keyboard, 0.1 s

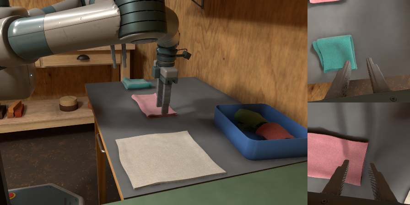R 43 365 922, -3 100 8, 32 9 -94, 47. L -158 291 1273, 7 100 3, -94 7 -32, 37. Base. Camera 1203, 1 35 94, 100 -3 0

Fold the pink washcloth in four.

R> f4
